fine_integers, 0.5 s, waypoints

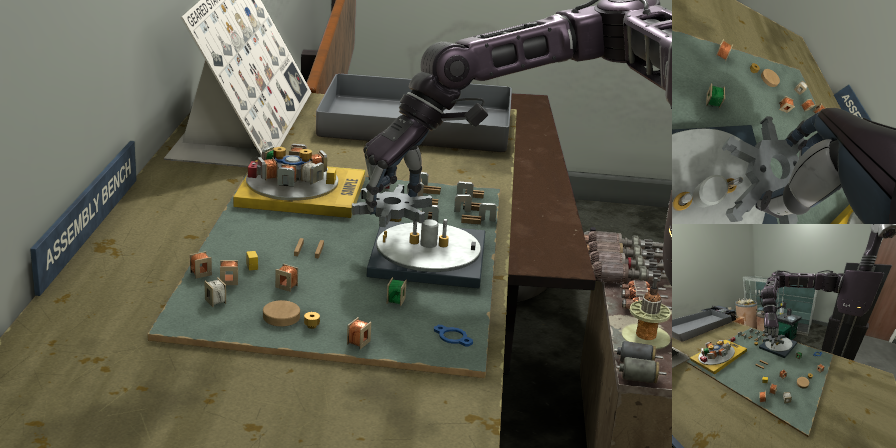R 469 -278 95, -3 -2 -100, 71 70 -3, 35, tips 12 7 105, 13 73 106, 5 37 54, -8 33 49, -18 33 44. Base. Camera 245 1136 734, 19 -88 -43, -97 -22 3
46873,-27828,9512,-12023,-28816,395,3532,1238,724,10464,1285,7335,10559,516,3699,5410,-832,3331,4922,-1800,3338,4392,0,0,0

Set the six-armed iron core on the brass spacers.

41520,-28058,9728,-10053,-29771,11,2076,1375,2730,10173,1366,5300,10360,515,3801,5239,-833,3434,4747,-1798,3444,4315,-3,-25,-1
